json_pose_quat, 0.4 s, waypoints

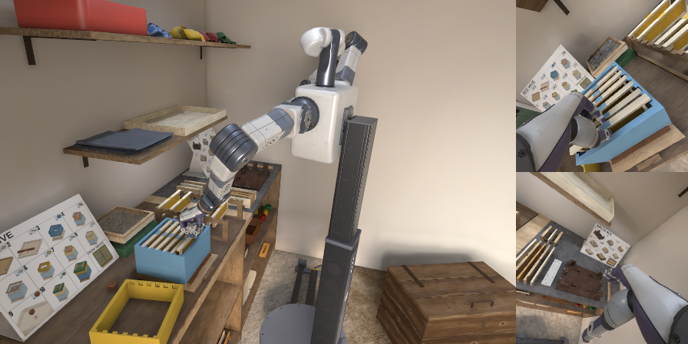R 412 -470 462, 0 0 -100, 100 0 0, 96, tips 15 -12 123, 21 106 124, 4 106 125, -13 107 122, -28 104 102. L 350 437 175, -1 7 -100, -97 -24 -1, 2, tips 16 -34 125, 16 -59 126, 7 -44 65, -10 -42 58, -22 -41 52. Base. Camera -354 1207 835, 46 -81 -36, -86 -51 5
{"right": {"position": [0.412, -0.470, 0.462], "rotation": [0.000, 0.707, 0.707, 0.000], "gripper": 0.096, "thumb": [0.015, -0.012, 0.123], "index": [0.021, 0.106, 0.124], "middle": [0.004, 0.106, 0.125], "ring": [-0.013, 0.107, 0.122], "little": [-0.028, 0.104, 0.102]}, "left": {"position": [0.350, 0.437, 0.175], "rotation": [0.027, -0.786, 0.617, 0.025], "gripper": 0.002, "thumb": [0.016, -0.034, 0.125], "index": [0.016, -0.059, 0.126], "middle": [0.007, -0.044, 0.065], "ring": [-0.010, -0.042, 0.058], "little": [-0.022, -0.041, 0.052]}, "base": [0.000, 0.000, 0.000]}

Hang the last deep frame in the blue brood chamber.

{"right": {"position": [0.411, -0.470, 0.462]}, "left": {"position": [0.350, 0.437, 0.172], "rotation": [0.039, -0.782, 0.621, 0.039], "gripper": 0.000, "thumb": [0.017, -0.043, 0.123], "index": [0.017, -0.049, 0.123], "ring": [-0.010, -0.042, 0.057], "little": [-0.021, -0.041, 0.052]}}
